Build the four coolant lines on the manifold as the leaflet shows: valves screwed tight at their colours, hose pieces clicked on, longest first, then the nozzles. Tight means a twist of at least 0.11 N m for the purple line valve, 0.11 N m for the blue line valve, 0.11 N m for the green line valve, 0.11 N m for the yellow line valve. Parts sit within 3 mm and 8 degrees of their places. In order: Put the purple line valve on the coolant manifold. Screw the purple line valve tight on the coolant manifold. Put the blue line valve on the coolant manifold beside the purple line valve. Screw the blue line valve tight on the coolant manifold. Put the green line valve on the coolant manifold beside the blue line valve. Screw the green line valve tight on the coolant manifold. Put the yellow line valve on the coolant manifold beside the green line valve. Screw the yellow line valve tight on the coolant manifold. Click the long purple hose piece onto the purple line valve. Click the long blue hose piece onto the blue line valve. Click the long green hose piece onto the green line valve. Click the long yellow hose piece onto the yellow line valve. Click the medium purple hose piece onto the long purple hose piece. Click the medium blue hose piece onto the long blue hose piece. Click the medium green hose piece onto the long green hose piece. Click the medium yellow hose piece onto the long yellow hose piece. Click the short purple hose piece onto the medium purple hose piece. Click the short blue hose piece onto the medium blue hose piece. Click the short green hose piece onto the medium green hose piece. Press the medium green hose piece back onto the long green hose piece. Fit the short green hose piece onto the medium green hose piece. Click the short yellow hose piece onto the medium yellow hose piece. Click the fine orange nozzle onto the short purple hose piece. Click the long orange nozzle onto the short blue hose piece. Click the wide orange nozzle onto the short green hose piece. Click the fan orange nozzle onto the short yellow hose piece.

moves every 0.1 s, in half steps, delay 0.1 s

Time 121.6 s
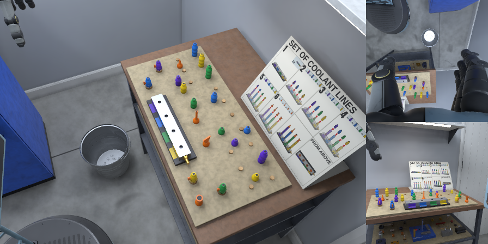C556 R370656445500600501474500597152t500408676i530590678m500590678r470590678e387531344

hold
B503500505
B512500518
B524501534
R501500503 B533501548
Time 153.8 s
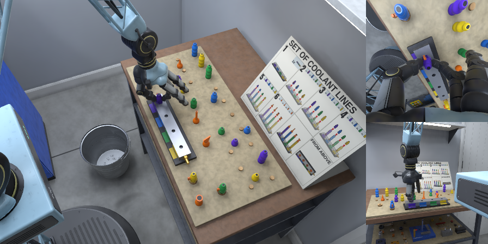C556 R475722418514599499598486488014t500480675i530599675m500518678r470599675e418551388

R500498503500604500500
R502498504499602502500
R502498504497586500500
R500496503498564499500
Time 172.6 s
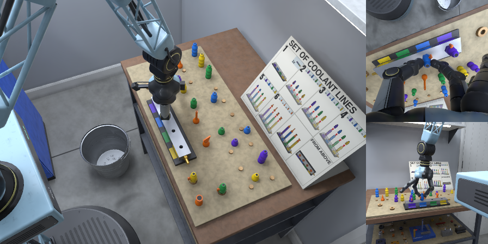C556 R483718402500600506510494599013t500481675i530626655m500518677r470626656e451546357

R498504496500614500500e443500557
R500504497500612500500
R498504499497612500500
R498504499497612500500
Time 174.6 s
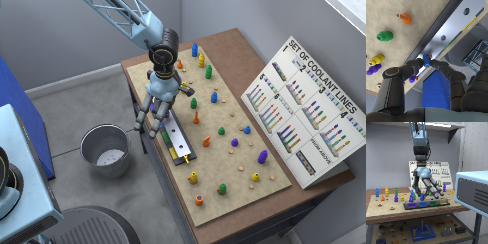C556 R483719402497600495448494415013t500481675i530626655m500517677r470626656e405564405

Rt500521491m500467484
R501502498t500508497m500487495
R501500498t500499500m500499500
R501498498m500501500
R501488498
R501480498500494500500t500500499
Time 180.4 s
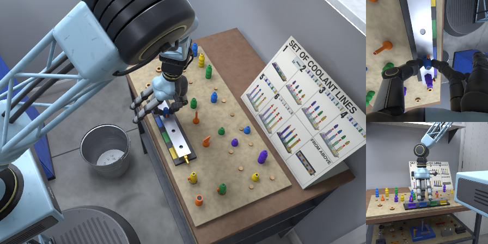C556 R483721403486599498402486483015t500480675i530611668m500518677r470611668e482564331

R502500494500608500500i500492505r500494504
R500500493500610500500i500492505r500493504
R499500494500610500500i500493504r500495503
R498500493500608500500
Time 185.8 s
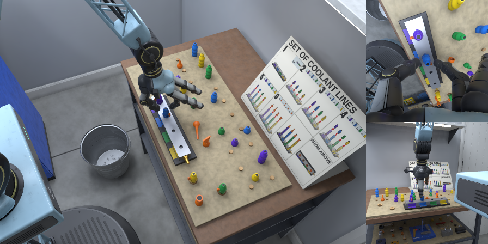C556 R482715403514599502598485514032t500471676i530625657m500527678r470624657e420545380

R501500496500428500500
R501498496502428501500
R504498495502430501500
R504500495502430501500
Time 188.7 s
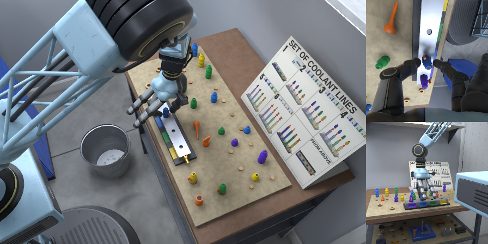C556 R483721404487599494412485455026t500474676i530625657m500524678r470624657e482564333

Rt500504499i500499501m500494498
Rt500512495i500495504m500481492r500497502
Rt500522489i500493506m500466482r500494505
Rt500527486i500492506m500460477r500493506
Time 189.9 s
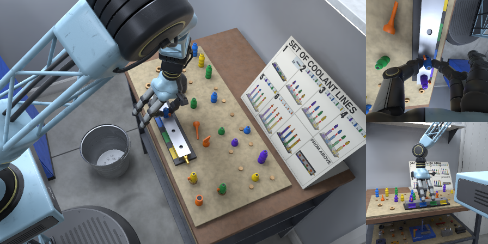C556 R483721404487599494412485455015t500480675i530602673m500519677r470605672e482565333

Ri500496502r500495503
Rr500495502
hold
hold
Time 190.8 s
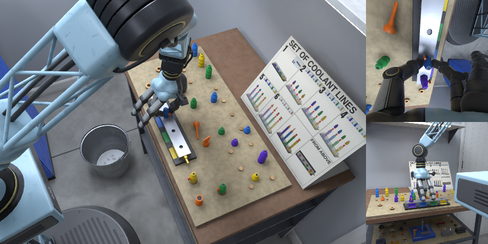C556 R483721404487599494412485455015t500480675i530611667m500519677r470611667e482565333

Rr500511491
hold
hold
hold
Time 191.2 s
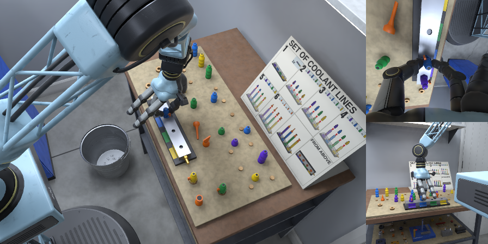C556 R483721404487599494412485455015t500480675i530626656m500519677r470625657e482565333

R501496498500522500500
R501496498500550500500
R501496496498576499500
R501496496498596499500
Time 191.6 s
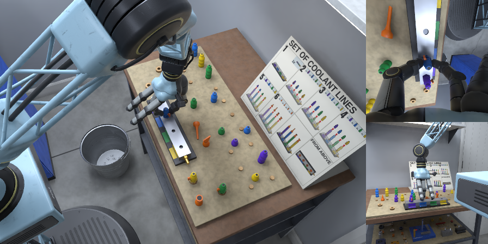C556 R483721403486599496405485472015t500480675i530626656m500519677r470626656e481563333

R499496494501606498500
R499496494501608498500
R499496494500608500500
R499496494500608500500
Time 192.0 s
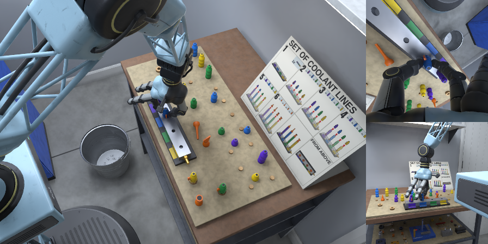C556 R483721403488599507412486546015t500480675i530626655m500519677r470626656e473556337

R498496496500608500500
R498496496498606499500
R498496496498602499500
R497496498500596500500
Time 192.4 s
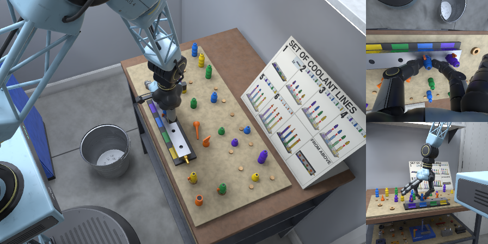C556 R483721402496599514474485595015t500481675i530626655m500519677r470626656e462549346

R497496498500590500500
R498496499498584499500
R498496499498582499500
R498496499498580499500
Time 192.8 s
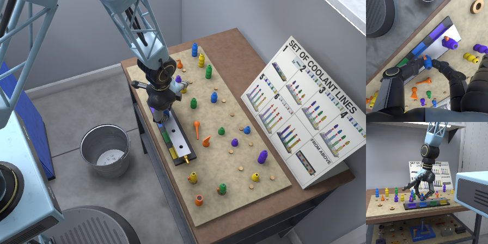C556 R482721402505599513542485590015t500480675i530626655m500519677r470626656e450546358

R498496499498576499500
R499496502498574499500
R499496502498576499500e427506565
R499496502498576499500
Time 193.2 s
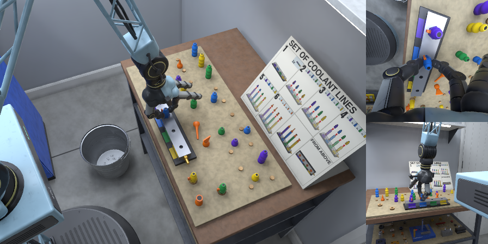C556 R482722402512599508585486550014t500480675i530626655m500518677r470626656e437546371

R499496502500576500500
R500496500500578500500e427520565
R502496501498578499500
R500496503498584499500
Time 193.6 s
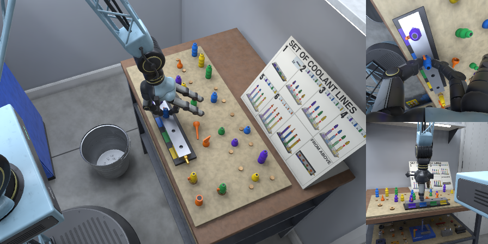C556 R482721402514599500599486493014t500480675i530626655m500518677r470626656e423549384

R502496501498592499500
R502496501498596499500
R503496502500596500500
R503496502500588500500
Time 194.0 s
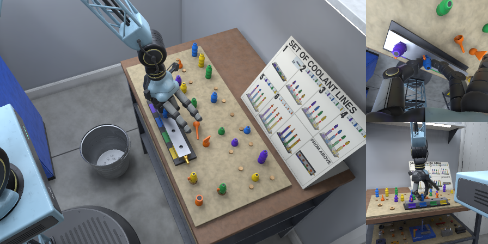C556 R482722402510599490572486432014t500480675i530626655m500518677r470626656e408558399

R504496501499572502500
R503496500499548502500
R503496500500520500500
hold
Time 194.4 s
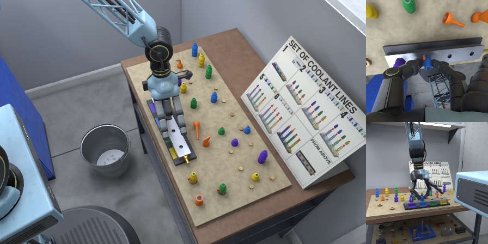C556 R483722402503599486525486404015t500480675i530626655m500518677r470626656e403566406

hold
Rt500516494m500476490
R502494501t500501499m500497499
R502492501t500499500m500501500
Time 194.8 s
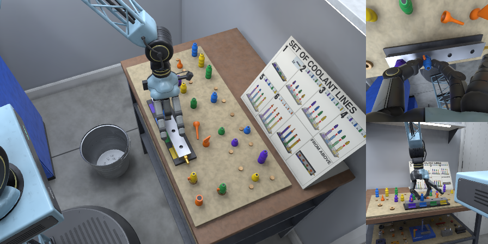C556 R483721402504599486523486404016t500479676i530626655m500519678r470626656e402566407

R501492498
R500484497500484500500t500499500m500499499
R498478499500466500500m500499499e490476483
R496476499498438499500t500496499m500503499e498462469
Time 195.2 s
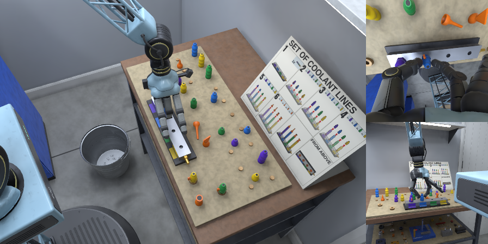C556 R483719402505599487531486406019t500477676i530626655m500520678r470626656e402564405

R494482501498412499500t500494500i500499501m500506500r500499501e516448452
R496488502500402500500t500494500m500506501
R496494502500402500500
R497496500500408500500
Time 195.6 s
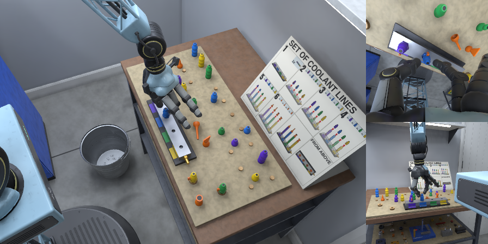C556 R482715403512599492582486445029t500472676i530626656m500525678r470625656e405554396

R498498496500414500500m500501500
R501498496501418498500
R501500496501422498500
R501500496502426501500
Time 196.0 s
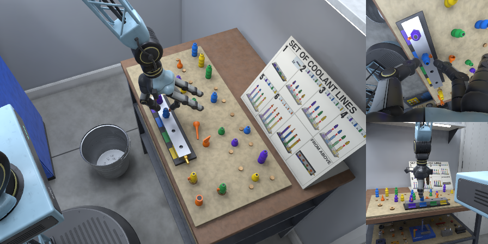C556 R482715403515599501599485507032t500471676i530625656m500527678r470625657e417546383

R501498496500428503500
R502498494500430500500
R502498497502430501500
R502500497502430501500
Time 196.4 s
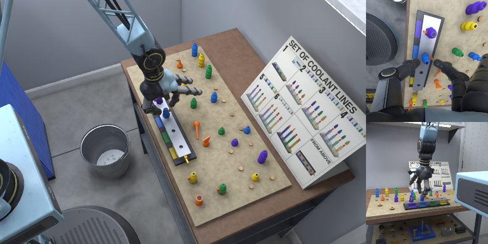C556 R482715403513599508580485558032t500471676i530625656m500527678r470625657e430542371

R504500495502430501500
R502500497499428502500
R504500498499426502500
R504502498500420503500
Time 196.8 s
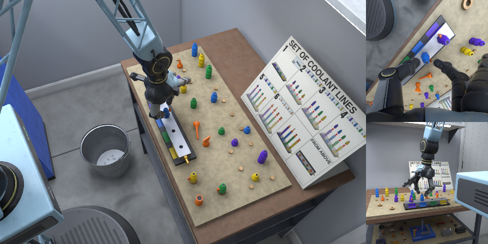C556 R482715402506599513537486592032t500471676i530625656m500527678r470625657e442541359

R504500498500416503500
R502500497500408503500
R503502500502400501500
R504504498500396503500
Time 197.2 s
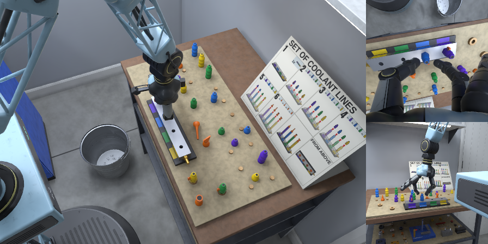C556 R482715403497599513471486595032t500471676i530625656m500527678r470625657e454544347

R503506500500396503500
R503516502500398503500
R503524502499406502500
R502526501500436500500
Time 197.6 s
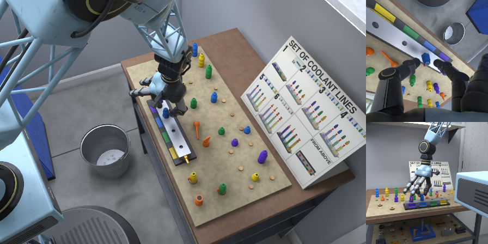C556 R483717403487599507412486546032t500471676i530625656m500527678r470625657e468551338

R499522502500470500500
R499512502500490500500
hold
hold
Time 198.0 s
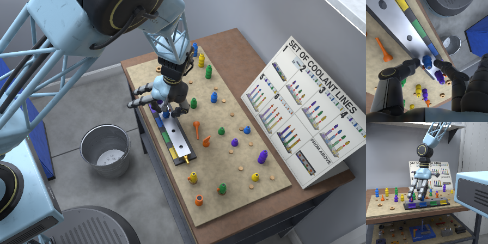C556 R483721403486599503404486525032t500471676i530625656m500527678r470625657e474557338

hold
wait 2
R498502499
hold
hold
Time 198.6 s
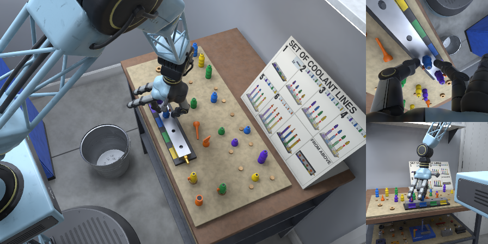C556 R483721403486599503404486525032t500471676i530625656m500527678r470625657e474557338

hold
Rt500503500m500497500
Rt500506500m500493500
Rt500509500m500490500
Rt500511500m500490500
Rt500505499i500498502m500492497r500498502
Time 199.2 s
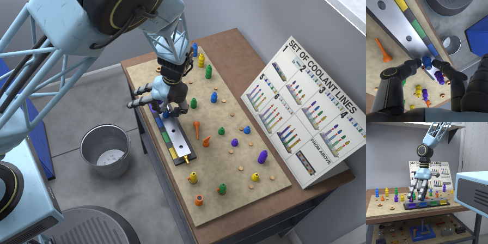C556 R483721403486599503404486525022t500476676i530625656m500521678r470625657e474557338

Rt500512494i500495505m500478489r500493506
Rt500521489i500493506m500464480r500493506
R502500501t500524487i500492507m500461477r500492506
Rt500526487i500492506m500459477r500492506
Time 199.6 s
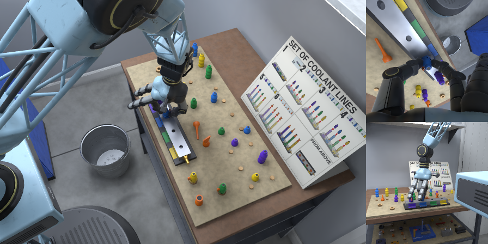C556 R483722403486599503404486525015t500480675i530621660m500518677r470620661e474557338

Ri500492506r500492506
Rt500525488i500492506r500492505
Ri500492505r500492505
Rr500492505
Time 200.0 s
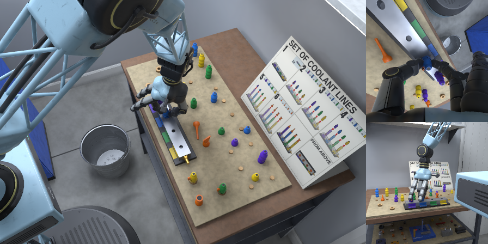C556 R483722403486599503404486525014t500480674i530612668m500518677r470610668e474557338

Ri500510493r500515489
Ri500515489r500516489
Rr500515488
Ri500506495r500509492
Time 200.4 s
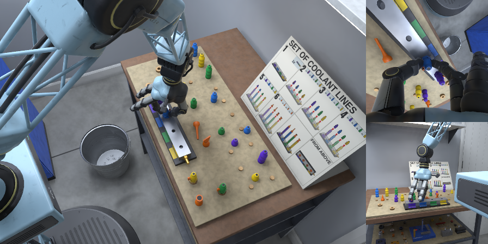C556 R483722403486599503404486525014t500480674i530616664m500518677r470617663e474557338

Ri500506495r500505495
Ri500506495
Ri500506495r500506495
hold
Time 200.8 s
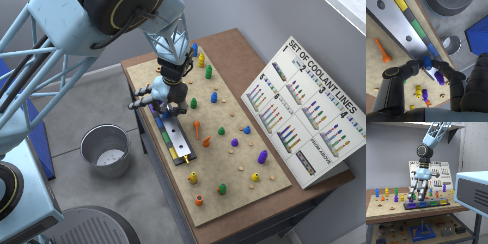C556 R483722403486599503404486525014t500480674i530622659m500518677r470622659e474557338

hold
hold
R501498498500522500500
R501498498500548500500
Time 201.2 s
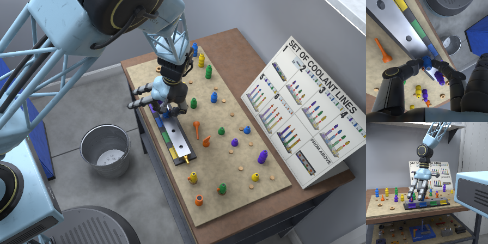C556 R483722403486599503404486525014t500480674i530624658m500518677r470627655e474557338

R500498497501574498500e466474522
R500498497501594498500
R500498497500602500500
R498498496500602500500
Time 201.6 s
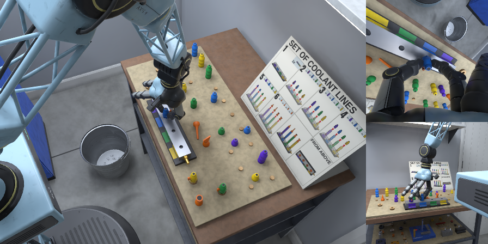C556 R483722402490599510430486570014t500480674i530624658m500518677r470627654e467552343

R497498498500602500500
R497498498498602499500
R498498499498596499500
R498498499500590500500
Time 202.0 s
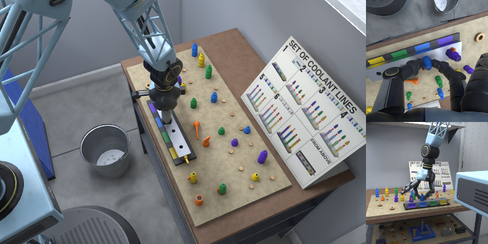C556 R482722402501599514509486599014t500480674i530624658m500518677r470627654e453547356

R498498499500584500500
R498498499498580499500
R497496500498578499500
R497496500498576499500
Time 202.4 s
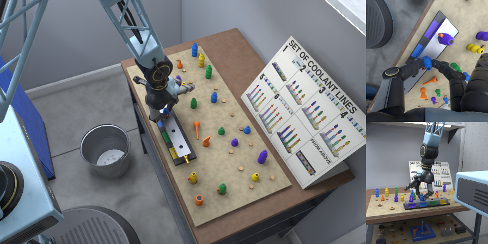C556 R482722402508599512561486578014t500481674i530624658m500518677r470627654e444546364

R497498500498574499500e427506565
R499498502498574499500
R499498502500574500500
R499498502500574500500
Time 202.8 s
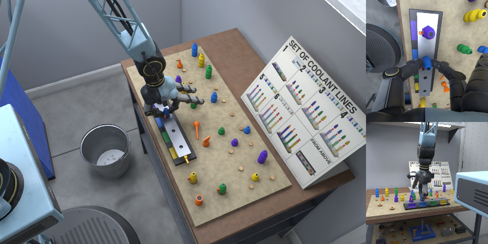C556 R482722402513599504596486525014t500480674i530624658m500518677r470627654e428548380

R499498502498576499500e419528570
R499498502498580499500
R500498503498582499500
R500498503500582500500
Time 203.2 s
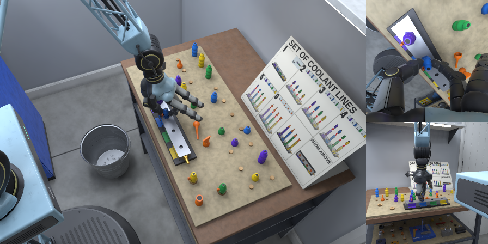C556 R482722402514599496595486473014t500480674i530624658m500518677r470627654e416553391

R500498503500572500500
R500498503499558502500e458536541
R500498503499538502500
R498498499498516499500
